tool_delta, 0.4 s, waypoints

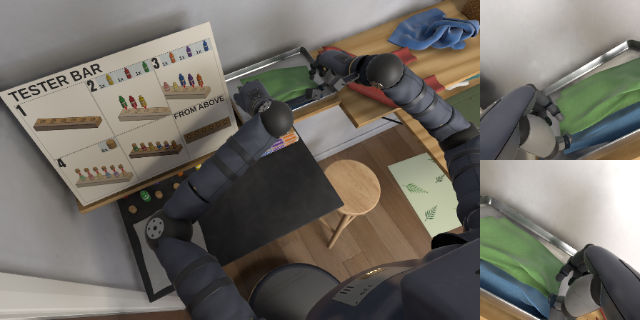R 209 676 563, -20 97 13, -43 -21 88, 10, tips 15 29 124, 15 65 125, 6 43 74, -10 40 66, -21 39 59. L 45 677 482, 5 97 26, 44 21 -87, 11, tips 15 -29 124, 15 -65 125, 6 -44 75, -10 -40 66, -22 -39 60. Base. Camera 1085, 0 90 43, 100 0 0

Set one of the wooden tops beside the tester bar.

R506491439484500498501t500499500i500500500m500500500r500500500l500500499 L507508438515499503501i500500500m500500500r500500500l500500500 B500500500
